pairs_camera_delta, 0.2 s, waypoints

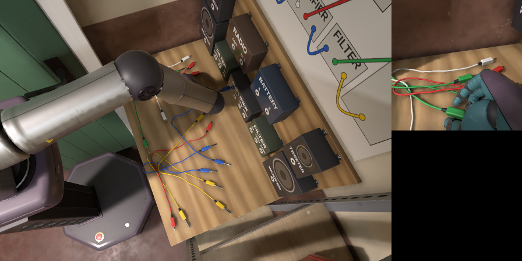R -87 -162 971, -67 19 72, 6 -95 31, 11, tips 15 28 124, 15 65 125, 6 43 74, -10 40 66, -22 39 60. Base. Camera 892, 4 -30 -95

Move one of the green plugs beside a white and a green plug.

position x=+0 y=+1 z=+2 grip=-8 thumb thumb_x=+0 thumb_y=+6 thumb_z=+0 index index_x=+1 index_y=-5 index_z=+0 middle middle_x=+0 middle_y=+0 middle_z=-1 ring ring_x=+0 ring_y=+0 ring_z=+0 little little_x=+1 little_y=+0 little_z=+0 | base forward=+0 left=+0 turn_left=+0.0
